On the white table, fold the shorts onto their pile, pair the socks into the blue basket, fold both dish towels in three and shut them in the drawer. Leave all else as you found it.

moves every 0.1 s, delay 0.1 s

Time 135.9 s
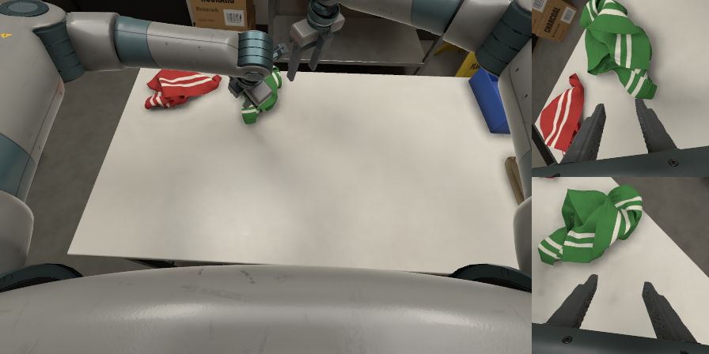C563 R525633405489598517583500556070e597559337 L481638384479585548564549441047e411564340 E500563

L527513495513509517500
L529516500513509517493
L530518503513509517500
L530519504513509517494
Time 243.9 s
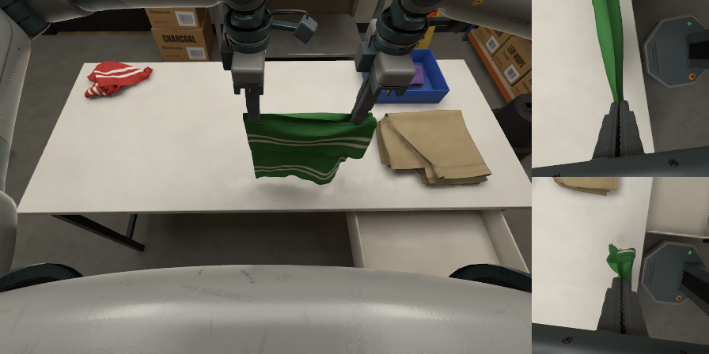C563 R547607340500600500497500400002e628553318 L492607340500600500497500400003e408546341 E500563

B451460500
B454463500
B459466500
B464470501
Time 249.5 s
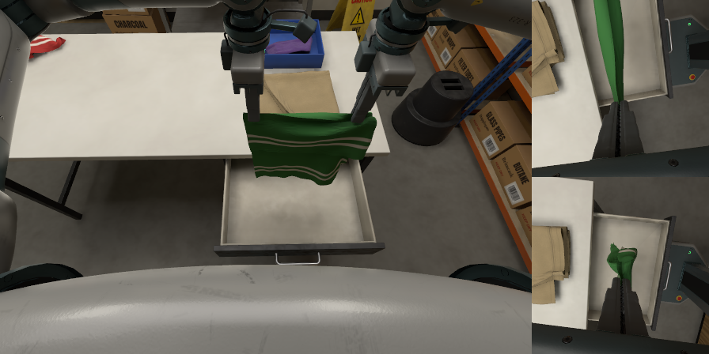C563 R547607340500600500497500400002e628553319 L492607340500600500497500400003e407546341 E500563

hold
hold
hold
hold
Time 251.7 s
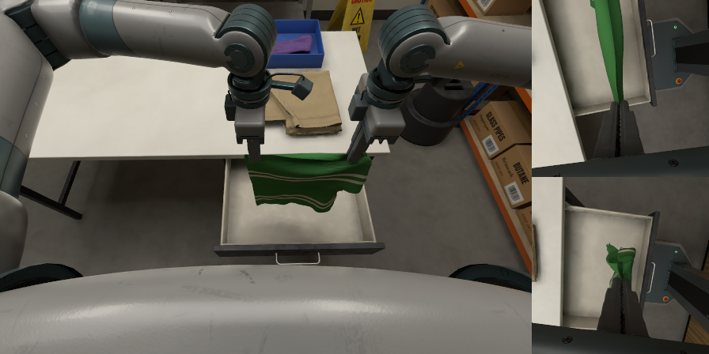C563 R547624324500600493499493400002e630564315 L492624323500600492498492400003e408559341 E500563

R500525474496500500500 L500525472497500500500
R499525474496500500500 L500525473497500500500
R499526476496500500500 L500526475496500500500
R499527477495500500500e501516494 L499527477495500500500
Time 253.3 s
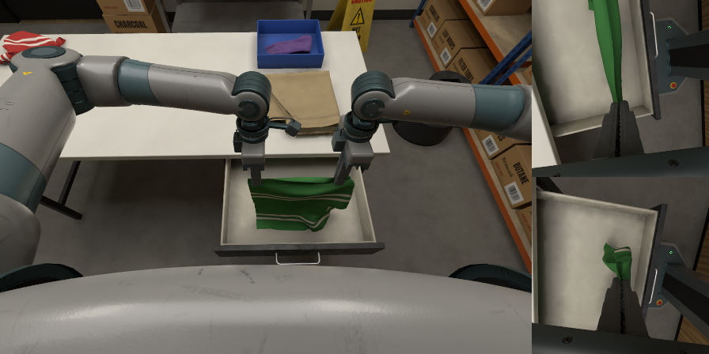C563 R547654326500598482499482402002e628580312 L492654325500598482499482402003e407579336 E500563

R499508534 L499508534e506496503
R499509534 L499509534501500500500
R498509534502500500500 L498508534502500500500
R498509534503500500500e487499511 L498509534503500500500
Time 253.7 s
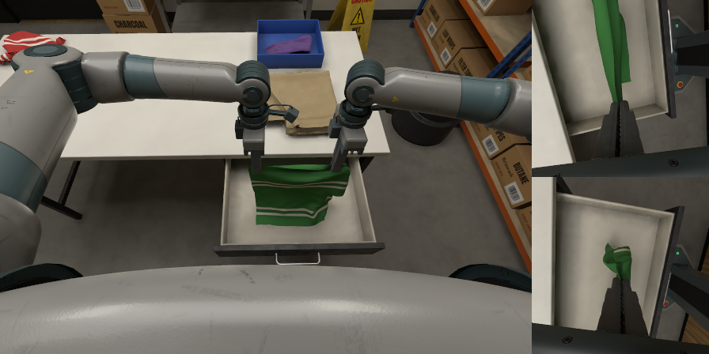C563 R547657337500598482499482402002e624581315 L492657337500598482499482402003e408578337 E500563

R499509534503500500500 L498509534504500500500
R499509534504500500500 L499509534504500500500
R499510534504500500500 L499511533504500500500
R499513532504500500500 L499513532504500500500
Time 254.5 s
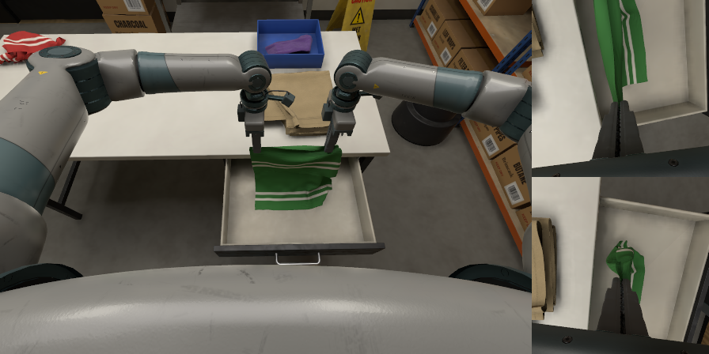C563 R547665358500599489500489401002e617583320 L491665357500599489499489401003e413580337 E500563

R500531513507500500500 L499531513507500500500
R500532509506500500500 L499532509506500500500
R500528506505500499500 L499528505505500500500
R499521503504500499500 L499522504504500500500e504510497
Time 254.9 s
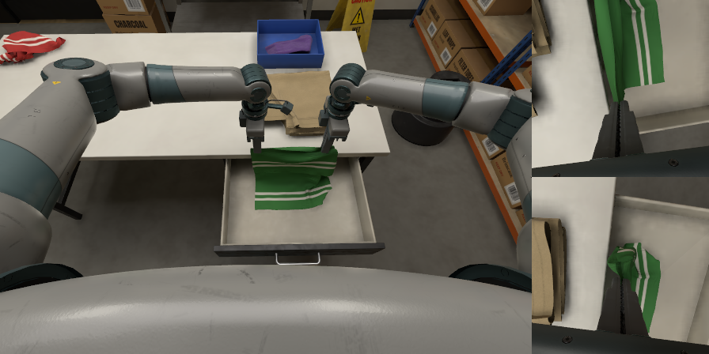C563 R547676364500600496500496400002e615587319 L492676363500600496500496400003e415585336 E500563

R499512502 Le503505499
hold
L500501499
hold
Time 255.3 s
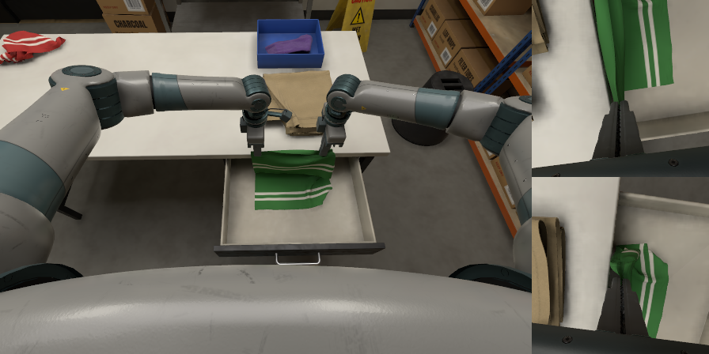C563 R547682365500600500500500400002e614590319 L491682364500600500500500400003e416588335 E500563

hold
hold
hold
L500499499
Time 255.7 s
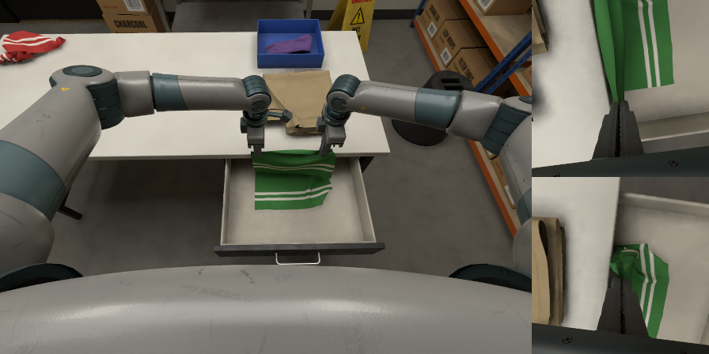C563 R547682365500600500500500400002e614590319 L492682364500600500500500400003e416588335 E500563

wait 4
R500495497 L499495497
R500490494499500501500 L499490495
R500484491 L500483492499500500500
R500479489498500501500 L500479490497500500500
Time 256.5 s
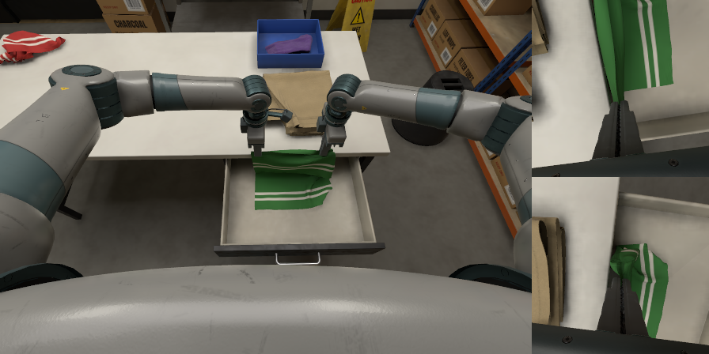C563 R547681365500600500500500400002e614590318 L492681364500600500500500400003e416587335 E500563

R500476488497500500500 L499476488
R501475487496501500500 L499475487496500500500
R500476487496501500500 L498475487
R498476485496500500500 L497475486496500500500
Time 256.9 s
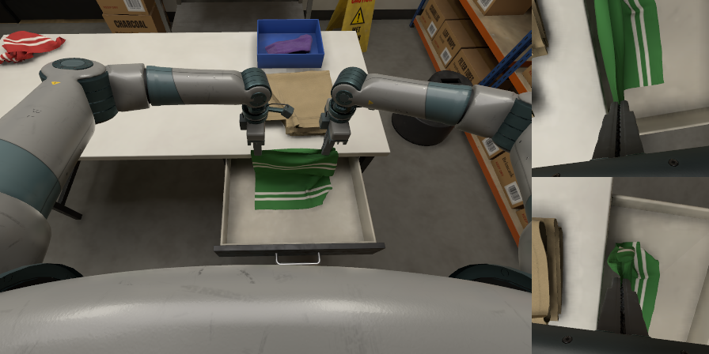C563 R547674361499600497500497400002e617587318 L492674361500600497500497400003e414584336 E500563

R497476485496500500500 L496476484496500500500
R496477484496500500500 L495477484496500500500
R493479486496500500500 L492479486496500500500e491488501
R490482489 L489482489497500500500
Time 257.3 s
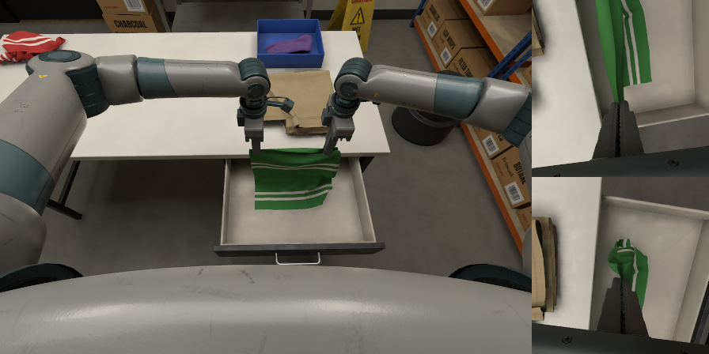C563 R546667357499600493499493400002e619584318 L491666356500600493500493400003e411581336 E500563

R484487494 L484487493
R480491498499500499500 L479492498
R476495502 L476496502
R474497504 L474498504
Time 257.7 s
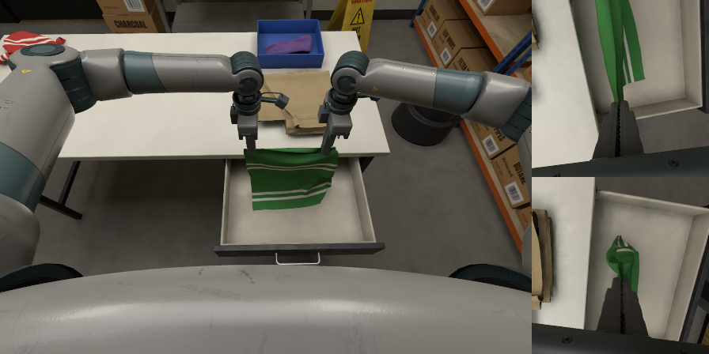C563 R542662354499600490500490400002e616582320 L487662354500600491500491400003e406578336 E500563

R474499506 L474500506
R474500506 L474500507
R475501507 L474501507
R476502508 L475502507
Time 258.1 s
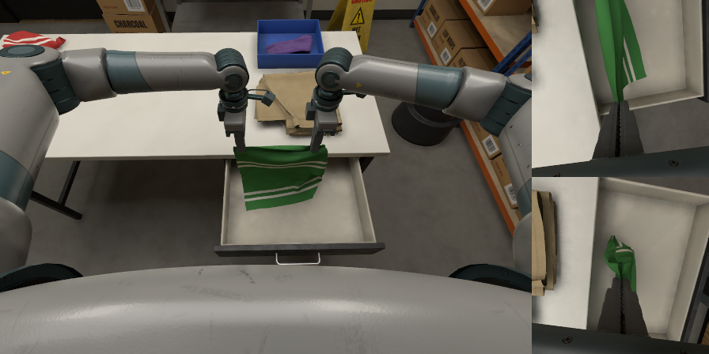C563 R535662356500599490500490401002e609583325 L480662355500600490500490400003e400577334 E500563

R479502507 L479502506
R484501505 L484502505
R491500502 L490501503
hold
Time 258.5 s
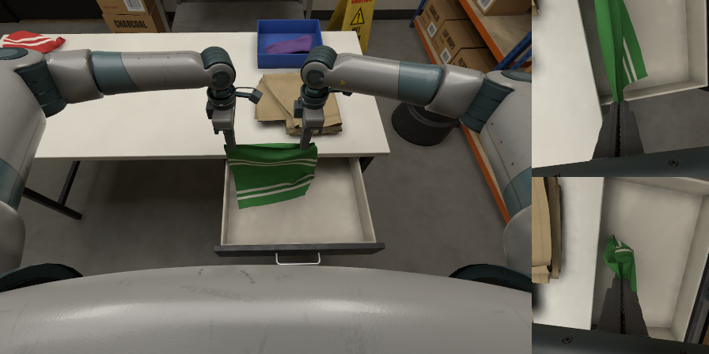C563 R528663359500599490500490401002e603585328 L472663358501600490500490400003e395577332 E500563

hold
R500499499
hold
hold
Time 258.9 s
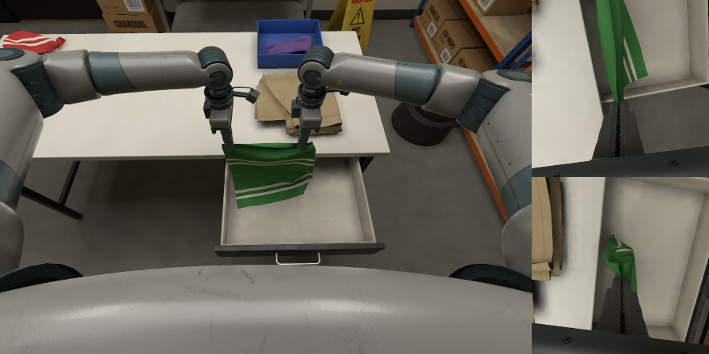C563 R526663359500600490500490400002e602585328 L470663359500600490500490400003e394577331 E500563

hold
hold
R501500499
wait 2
R503495495500501500500 L502494495499500501500
R505490491499502501500 L504489490
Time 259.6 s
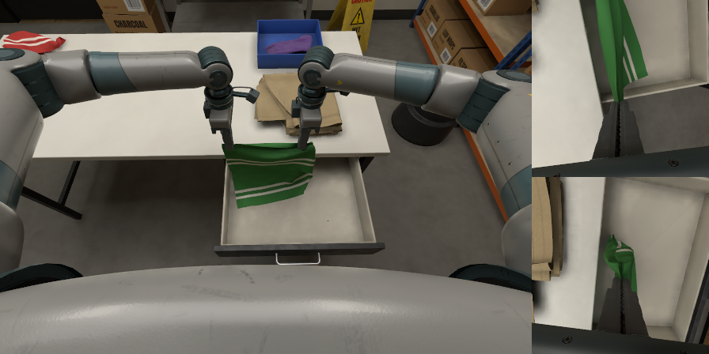C563 R526663359500600490500490400002e602585328 L470663359500600490500490400003e394577331 E500563

R508484485499504501500 L507482484499501502500
R510481480499505501500 L509477480499501502500e505487506
R511478477498506502500 L510474477498501502500
R511477476498506502500 L510473476498500502500
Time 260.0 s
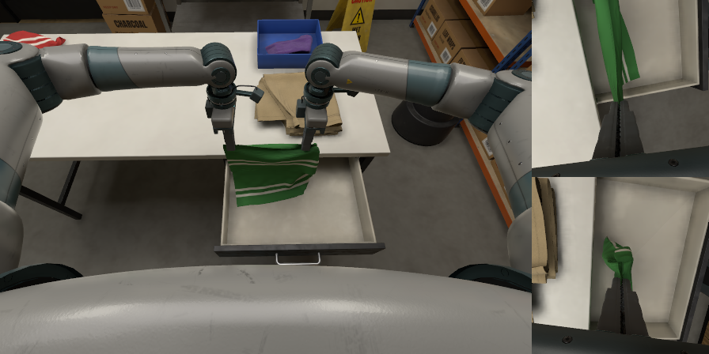C563 R529659355498599490496489401002e606584326 L473658354499599490499490401003e395575332 E500563

R511478476498506502500e521489492 L510473476498500502500
R512479475498506502500 L511474475498500503500
R513480474498506502500 L512475474498500503500
R514481474497507502500 L513476474498500503500
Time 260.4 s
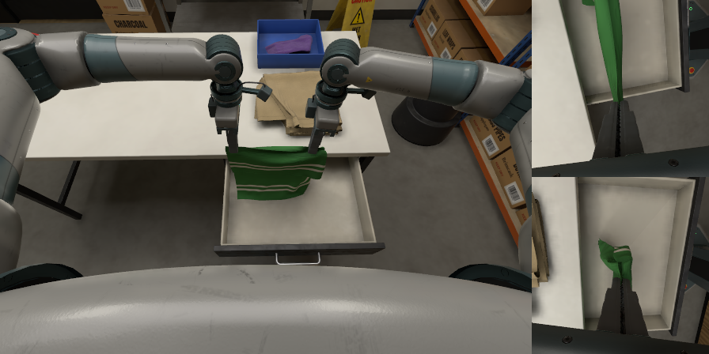C563 R532651347494599488489488401002e614580323 L476649347496599488500488401003e397570334 E500563

R514482473497507502500 L514477473498500503500
R514482473497507502500 L514477473498500503500
R514482473498507502500 L514477473498500502500
R514483473498507502500 L513478472497500502500
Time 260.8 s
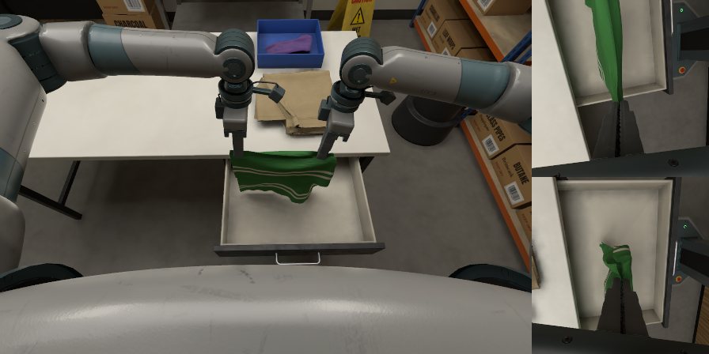C563 R537646339490599486482485403002e621578319 L481642338493599486500486401003e401567337 E500563

R513486471497507503500 L512482471497500502500
R512490469497507503500 L512486469497500503500
R511495467497507503500 L511491468
R510499466497507502500 L510495466498500503500
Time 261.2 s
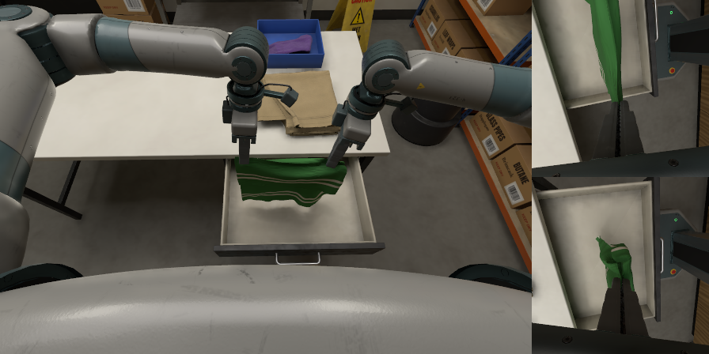C563 R541642330486598485475482405002e629576313 L485636329491598483501483401003e406565339 E500563

R510502465497507502500 L509497464498500502500e517502504
R509503465497507502500 L509499464498500502500e517503504
R508503470497506502500 L507499469498500502500e515501504
R506501476498504502500 L505499477e511502503
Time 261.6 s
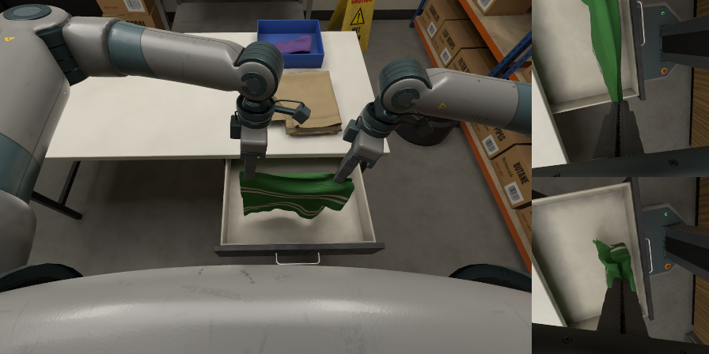C563 R544643319482597483468478408002e636577305 L488636318489598482501482402003e411566341 E500563

R503500485 L503499486498500501500
hold
hold
hold
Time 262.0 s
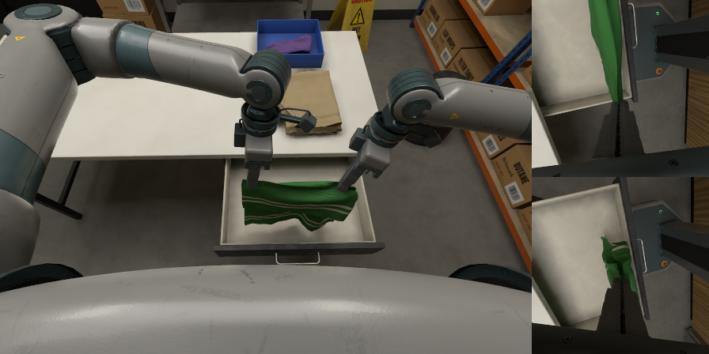C563 R545643315480596482466476409002e639577301 L490635314487597480502480402003e415566342 E500563

hold
L499499498
hold
hold
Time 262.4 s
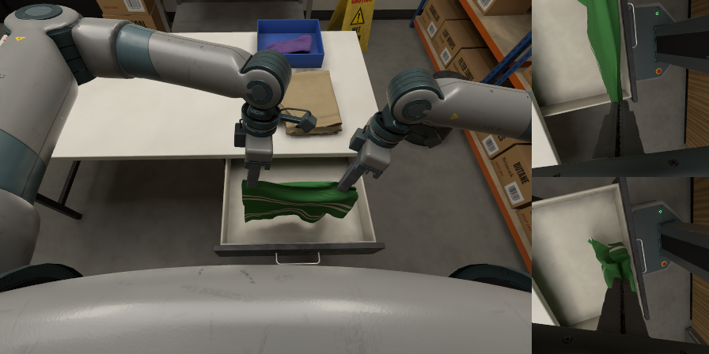C563 R545643314480596482466476409002e639577301 L490635314487597480502480402003e415566341 E500563

hold
hold
hold
hold
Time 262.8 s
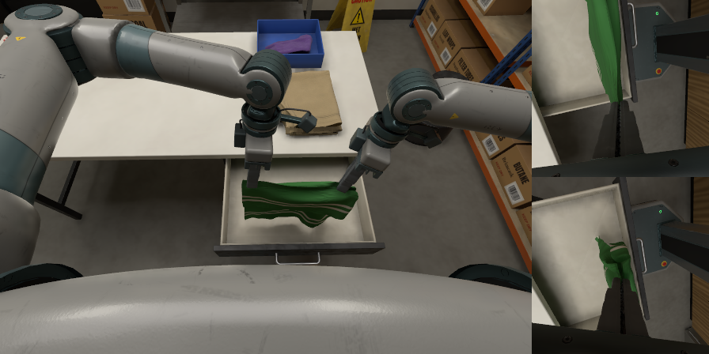C563 R545643314480596482466476409002e639577301 L490635314487597480502480402003e415566341 E500563

hold
hold
hold
hold
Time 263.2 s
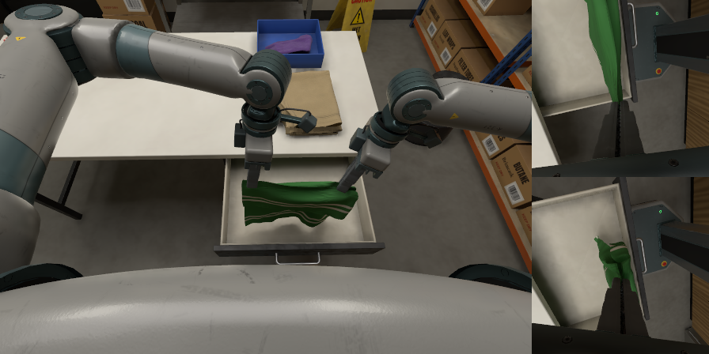C563 R545643314480596482466476409002e639577301 L490635314487597480502480402003e415566341 E500563

hold
hold
hold
hold
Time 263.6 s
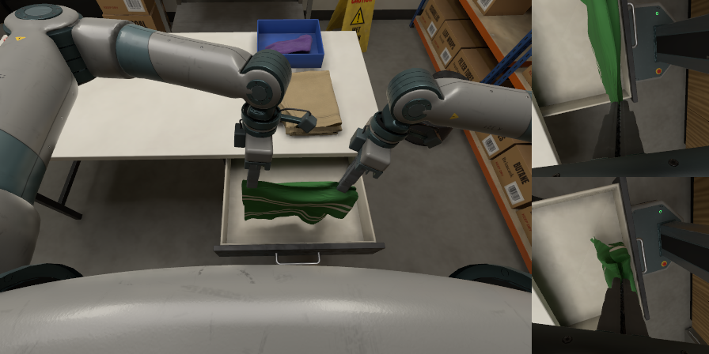C563 R545643314480596482466476409002e639577301 L490635314487597480502480402003e415566341 E500563

hold
hold
hold
hold
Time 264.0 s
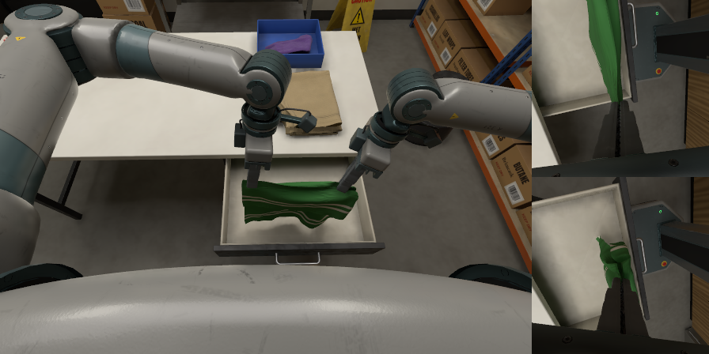C563 R545643314480596482466476409002e639577301 L490635314487597480502480402003e415566341 E500563

hold
hold
hold
hold
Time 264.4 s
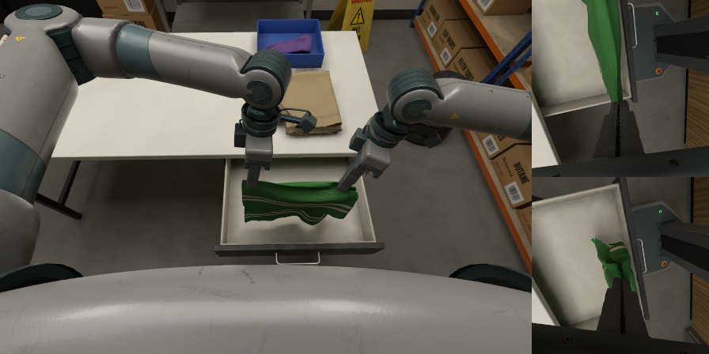C563 R545643314480596482466476409002e639577301 L490635314487597480502480402003e415566341 E500563

hold
hold
hold
hold
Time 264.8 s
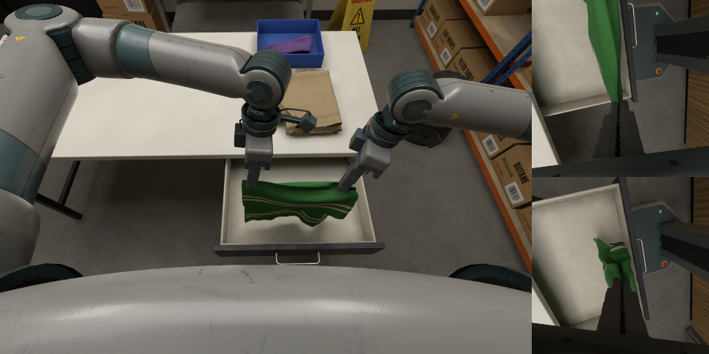C563 R545643314480596482466476409002e639577301 L490635314487597480502480402003e415566341 E500563

hold
hold
R500499506501499499500 L499500506501500500500
R500499514502498498500 L499500514502500499500
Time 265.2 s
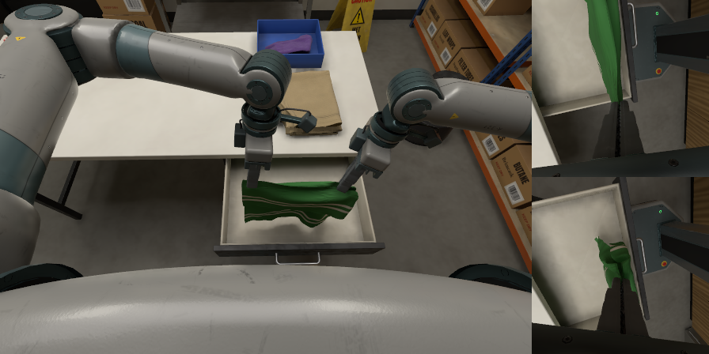C563 R545643314480596482466476409002e639577301 L490635314487597480502480402003e415566341 E500563

R500498525504496497500 L499501525504500499500
R500497532505494496500 L499501532505500498500
R500497537506492496500 L499502536506500498500
R501497539506492495500 L500502538506501497500
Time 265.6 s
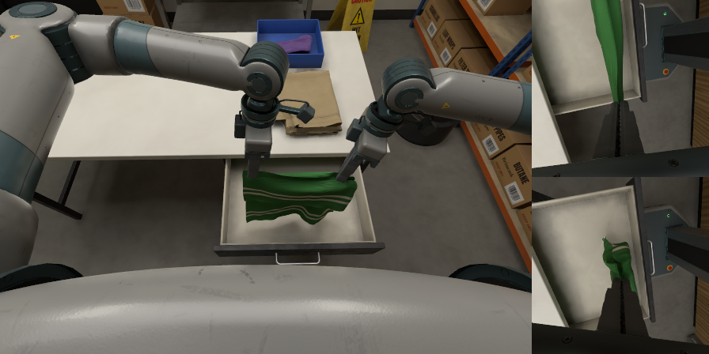C563 R546642323484598485470481407002e637577304 L490636322489598484501484401003e413565341 E500563

R501497539506492495500e486492519 L500502539506501497500
R501498539506492495500 L501503539506501497500
R501499539506493496500 L500504539506500498500
R501501539506493497500 L500505539506500498500
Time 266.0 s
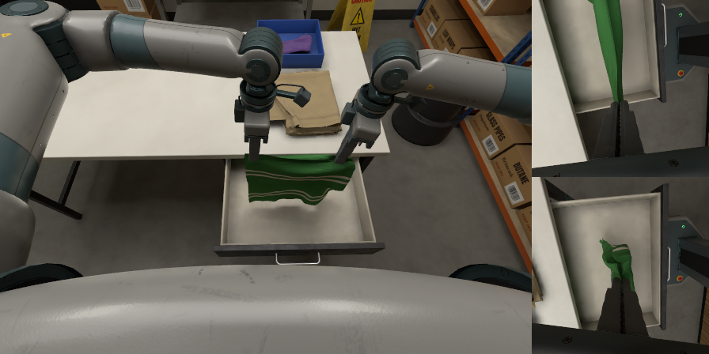C563 R546642336490599490478488403002e632575310 L491637335492599490500490401003e412564341 E500563

R502501538506493497500 L500506539505500498500
R502502538506493497500 L500506538505500498500
R502502538506493497500 L500507538505500498500
R501503537505493497500 L500508537505500498500
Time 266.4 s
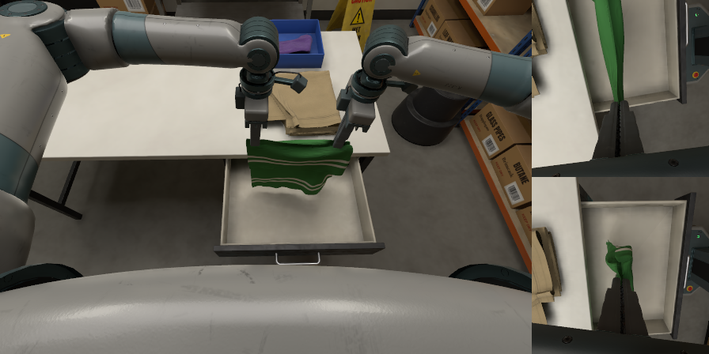C563 R547643348493600495486494401002e628574314 L491639348494600495500495400003e411564341 E500563

R501507534505493497500 L500511533504501498500
R501512527504493497500 L500515526504501498500
R500518512503493498500 L500520512
R500522496502493499500 L499522497e501511498
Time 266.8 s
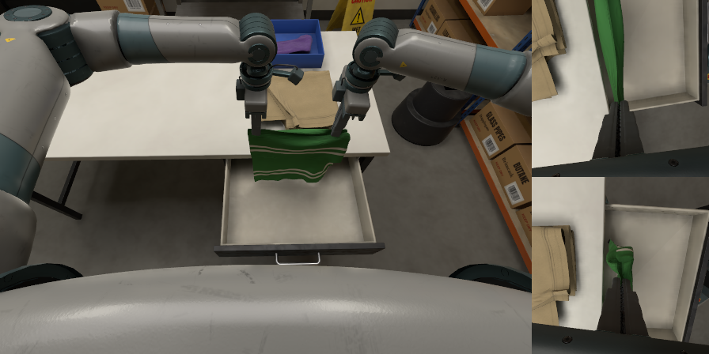C563 R547645358496600498492498400002e624574318 L491643357496600498500498400003e411566340 E500563

R500522481501495500500 L499522482501500500500
R501520472 L500520472
R501516466 L500517466
R500515464 L500515463
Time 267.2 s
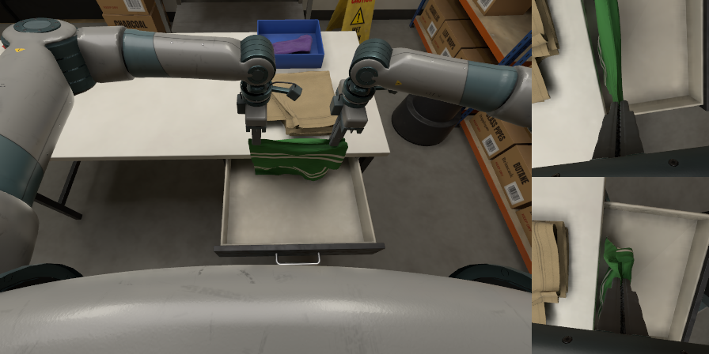C563 R548653354497600500499500400002e625578316 L492651353497600500500500400003e411570339 E500563

R499513463 L499513462
R500512462 L499512462
R500510462e508506490 L499511462
R500510461 L500511461
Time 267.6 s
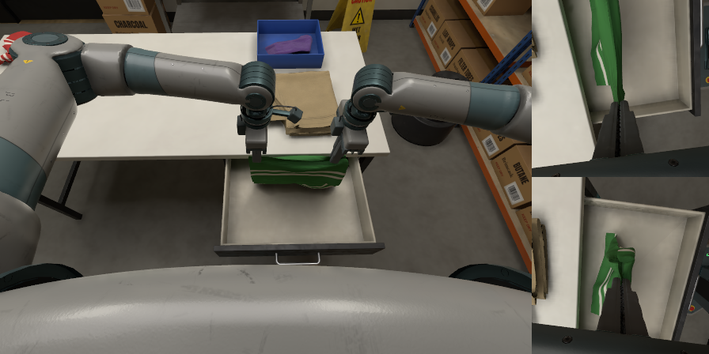C563 R548657344497600500499500400002e628581311 L492655343497600501500500400003e410575338 E500563

R500510461 L500510462
R500510461 L500510461
R500510462 L499510462e504512497
R500511462 L499511462e504512497
